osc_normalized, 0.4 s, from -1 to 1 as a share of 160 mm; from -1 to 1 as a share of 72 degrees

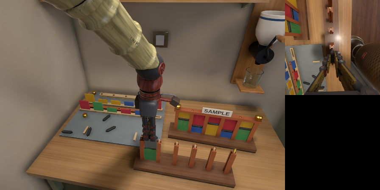R 470 55 1000, 1 -1 -100, -87 -49 0, 13. Base. Camera 119 -228 1490, 61 55 -57, 66 -75 -2

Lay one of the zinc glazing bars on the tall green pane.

[0.002, 0.000, -0.201, 0.000, 0.000, 0.000, 0.89, 0.000, 0.000, 0.000]
